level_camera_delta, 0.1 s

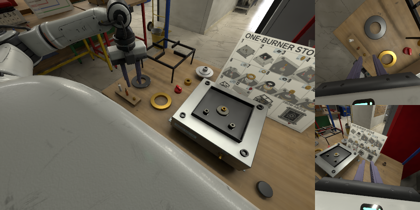R 504 188 15, 15 56 81, 98 0 -19, 19. L -107 377 403, 0 100 0, 93 0 38, 40. Base. Camera 1301, 0 81 59, 100 0 0

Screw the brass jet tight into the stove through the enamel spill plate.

R500500500 L500501501500500500500 B475500499
